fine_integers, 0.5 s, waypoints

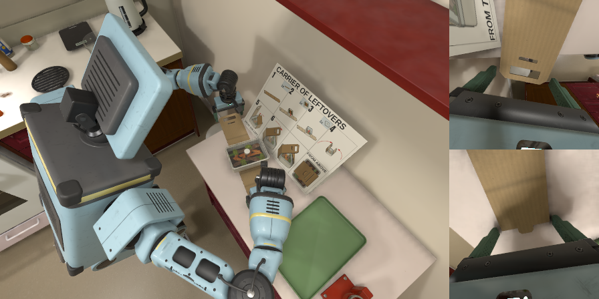R 447 -378 15, 0 0 -100, 94 -35 0, 110. L 597 14 16, 1 0 -100, -93 36 -1, 110. Base. Camera 199 -505 868, 28 40 -87, 78 -62 -4
44719,-37792,1483,-25842,-17849,35,11000,59675,1395,1636,-17814,25834,-70,11000,0,0,0

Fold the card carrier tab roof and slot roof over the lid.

44713,-37786,1005,-25797,-17882,4,11000,59711,1391,1178,-17812,25837,-105,11000,2,-4,-1
